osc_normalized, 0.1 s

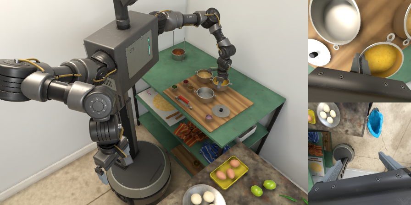R 374 -515 464, 0 0 -100, 0 -100 0, 110. L 425 515 83, 0 -1 -100, -14 99 -1, 4. Base. Camera 722 -780 1163, -40 60 -70, 85 52 -4

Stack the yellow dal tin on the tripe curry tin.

[0.000, 0.000, 0.000, 0.000, 0.000, 0.000, -1.00, -0.104, 0.050, 0.087, -0.002, 0.002, -0.027, 0.99, 0.000, 0.000, 0.000]
